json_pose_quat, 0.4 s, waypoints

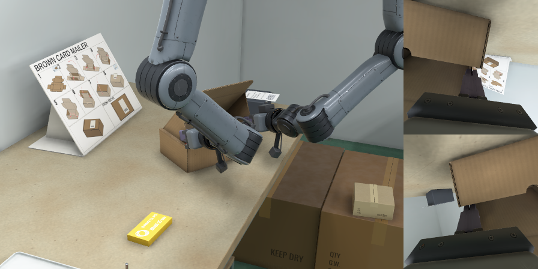R 316 -75 902, 94 -3 -34, 4 100 2, 2. L 321 141 904, 94 0 -33, -1 100 -3, 2. Base. Camera -870 853 1517, 77 -50 -40, -54 -84 1
{"right": {"position": [0.316, -0.075, 0.902], "rotation": [0.574, 0.022, 0.819, -0.001], "gripper": 0.002}, "left": {"position": [0.321, 0.141, 0.904], "rotation": [0.578, -0.012, 0.816, -0.008], "gripper": 0.002}, "base": [0.000, 0.000, 0.000]}

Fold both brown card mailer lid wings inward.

{"right": {"rotation": [0.573, 0.024, 0.819, -0.002], "gripper": 0.000}, "left": {"position": [0.273, 0.141, 0.931], "rotation": [0.561, 0.032, 0.827, 0.016], "gripper": 0.046}}
